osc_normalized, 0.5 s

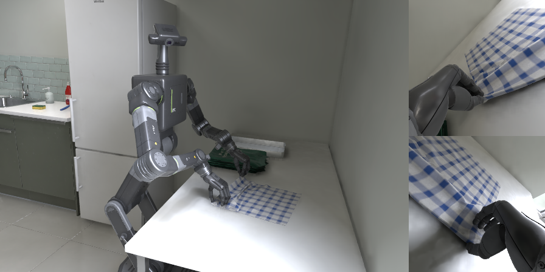R 337 -124 816, 5 1 -100, 100 -3 5, 38, tips 14 17 124, 21 70 125, 4 69 125, -13 69 122, -28 72 109. L 387 150 847, 15 -3 -99, -96 22 -16, 0, tips 14 -40 125, 20 -50 125, 4 -48 126, -13 -47 122, -28 -49 110. Base. Camera 629 -1311 1450, -29 92 -26, 95 31 4

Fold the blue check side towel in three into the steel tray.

[-0.002, -0.001, 0.004, -0.007, -0.030, -0.008, 0.53, 0.001, 0.025, 0.002, 0.000, -0.032, 0.006, 0.000, -0.047, 0.001, 0.000, -0.060, 0.000, 0.005, -0.052, 0.000, 0.000, 0.000, 0.000, 0.000, 0.000, 0.000, 1.00, 0.000, 0.000, 0.000, 0.000, 0.000, 0.000, 0.000, 0.000, 0.000, 0.000, 0.000, 0.000, 0.000, 0.000, 0.000, 0.000, 0.000, 0.000]
